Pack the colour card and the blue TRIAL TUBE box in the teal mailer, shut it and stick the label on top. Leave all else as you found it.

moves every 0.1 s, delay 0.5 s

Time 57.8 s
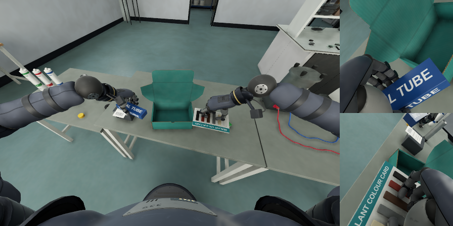C552 R550606325500600500403500525021t516521607i517570608m506545563r490543556l478542551e633561269 L454606341500600500452500412040t516482625i521427625m504427625r488427621l472426610e375561276 E500552

R478512520500497500500 L494505502500506500500
R470516527500496500500 L493506503500508500500
R465520531500494500500 L492507504500510500500
R463521533500494500500 L491508504500510500500
R463520534501495500500 L491508503500511499500
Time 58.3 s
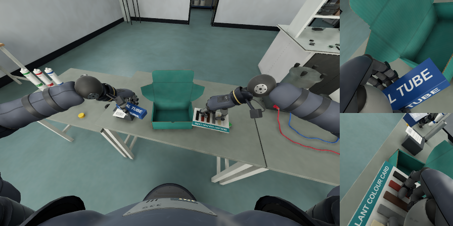C552 R548606327500600500403500524021t516521607i517570608m506545563r490543556l478542551e631563273 L454606342500600500450500413040t516482625i521427625m504427625r488427621l472426610e375561276 E500552

R463520533501495500500 L491507503500511499500
R463520532501494500500e458510530 L490507504500511500500
R464520532501494500500e456509527 L491508504500511500500
R465519533501495501500e454508524 L492508503500510500500
R467518530500495501500 L493506503501509500500
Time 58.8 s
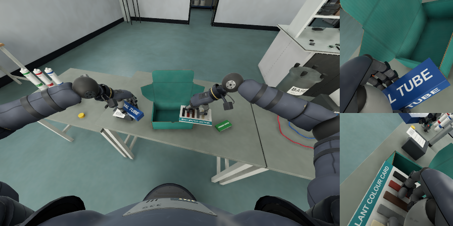C552 R531616342500600499401500515021t516521607i517570608m506545563r490543556l478542551e613571293 L450610343500600500437500423040t516482625i521427625m504427625r488427621l472426610e373562273 E500552

R475513522501496500500 L494504502501507500500
R484508514501498500500 L496503501500505500500
R494504507
R499501502
R501500500501500500500
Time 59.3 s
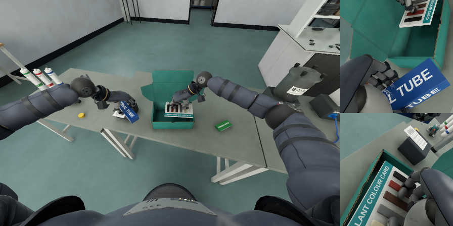C552 R511627360500600499400500505021t516521607i517570608m506545563r490543556l478542551e589576307 L445615345500600500423500437040t516482625i521427625m504427625r488427621l472426610e373563272 E500552

hold
hold
R500506500 L501501501500497500500
R501515500 L502502503500492500500
R501527499500499500500 L504504505500486500500
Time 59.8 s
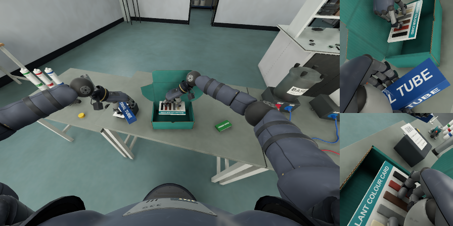C552 R505631365500600500400500502021t516521607i517570608m506545563r490543556l478542551e582577309 L444616346500600500419500442040t516482625i521427625m504427625r488427621l472426610e373563272 E500552

R501535500500498500500 L505505507500482500500
R501539500 L505506507500481500500
R501538500500499500500 L504506508500481500500
R501532500500499500500e489511497 L505506508500481500500
R500523500 L506506507501481500500
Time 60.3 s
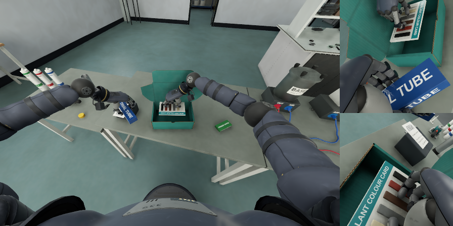C552 R506635366500600500400500502021t516521607i517570608m506545563r490543556l478542551e580580309 L444617347500600500424500435040t516482625i521427625m504427625r488427621l472426610e373564273 E500552

R501516500 L504505505500485500500
R500510499 L503503503500489500500
R500505499
hold
L500499501500500500500
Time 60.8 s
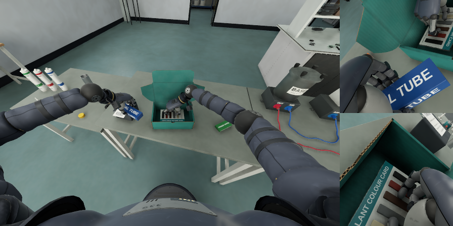C552 R506654366500600500400500499021t516521607i517570608m506545563r490543556l478542551e574588307 L447620351500600500451500413040t516482625i521427625m504427625r488427621l472426610e376567276 E500552

hold
hold
hold
Rt500503499i501497499 Lt500490498
Rt500499500i500499500 Lm500503499
